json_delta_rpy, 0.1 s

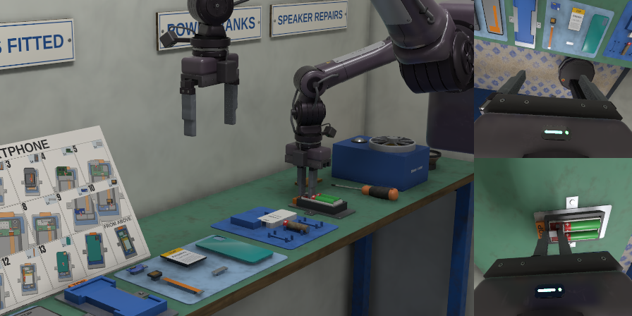R 542 -195 36, 0 0 -100, -99 10 0, 19. L 424 381 328, 0 0 -100, 0 -100 0, 110. Base. Camera -376 1479 614, 54 -80 -25, -83 -56 1

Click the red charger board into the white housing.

{"right": {"position": {"x": 0.1, "y": 0.0, "z": 4.3}}, "left": {"position": {"x": 0.4, "y": -0.1, "z": -0.1}}}
